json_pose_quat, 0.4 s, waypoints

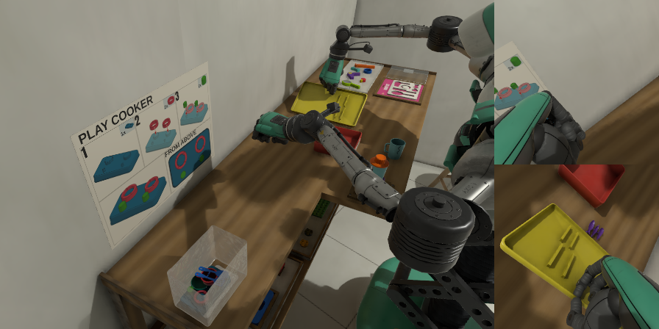R 606 -317 76, 11 -50 -86, -5 86 -51, 0, tips 18 37 106, 19 51 108, 7 45 62, -11 43 56, -22 42 51. L 579 238 141, 39 -22 -89, -90 10 -42, 0, tips 22 -44 81, 17 -47 124, 6 -43 74, -10 -40 66, -22 -39 60. Base. Camera 171 929 650, 46 -66 -60, -83 -57 0
{"right": {"position": [0.606, -0.317, 0.076], "rotation": [0.048, -0.040, 0.963, -0.262], "gripper": 0.000, "thumb": [0.018, 0.037, 0.106], "index": [0.019, 0.051, 0.108], "middle": [0.007, 0.045, 0.062], "ring": [-0.011, 0.043, 0.056], "little": [-0.022, 0.042, 0.051]}, "left": {"position": [0.579, 0.238, 0.141], "rotation": [0.081, -0.634, 0.739, -0.215], "gripper": 0.000, "thumb": [0.022, -0.044, 0.081], "index": [0.017, -0.047, 0.124], "middle": [0.006, -0.043, 0.074], "ring": [-0.010, -0.040, 0.066], "little": [-0.022, -0.039, 0.060]}, "base": [0.000, 0.000, 0.000]}

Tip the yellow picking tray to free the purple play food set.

{"right": {"position": [0.605, -0.333, 0.038], "rotation": [0.041, -0.031, 0.991, -0.124], "thumb": [0.019, 0.047, 0.101], "index": [0.021, 0.042, 0.101], "ring": [-0.010, 0.043, 0.056], "little": [-0.021, 0.041, 0.051]}, "left": {"thumb": [0.022, -0.045, 0.081], "index": [0.017, -0.048, 0.125], "middle": [0.006, -0.043, 0.075], "ring": [-0.010, -0.040, 0.067]}}
